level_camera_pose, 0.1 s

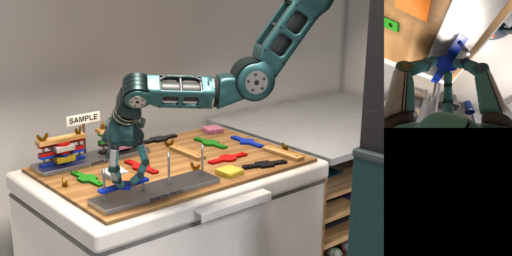R -167 544 1458, 1 100 -1, 60 -1 -80, 33, tips 0 -33 152, 18 10 152, -18 10 152. Base. Camera 618, 0 27 96, 100 1 0
R458636614501600499560499420033t500500500i500500500m500500500 B500500500

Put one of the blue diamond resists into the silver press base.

R458641614500600499560499420019t500519493i478487486m523487486
